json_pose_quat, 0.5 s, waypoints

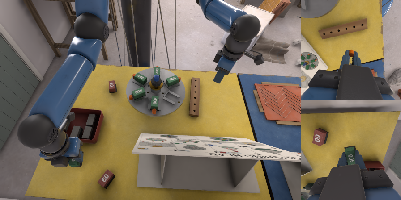R 426 -609 70, 1 -1 -100, -51 -86 0, 26. L 488 -1 127, 0 0 -100, -35 94 0, 14. Base. Camera 686 -496 645, -44 33 -84, 59 81 1
{"right": {"position": [0.426, -0.609, 0.070], "rotation": [0.003, 0.964, -0.266, 0.004], "gripper": 0.026}, "left": {"position": [0.488, -0.001, 0.127], "rotation": [0.000, 0.177, -0.984, 0.000], "gripper": 0.014}, "base": [0.000, 0.000, 0.000]}

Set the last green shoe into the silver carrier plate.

{"right": {"position": [0.452, -0.428, 0.122], "rotation": [0.001, 0.996, -0.086, 0.002], "gripper": 0.001}, "left": {"rotation": [0.000, 0.178, -0.984, 0.001], "gripper": 0.000}}
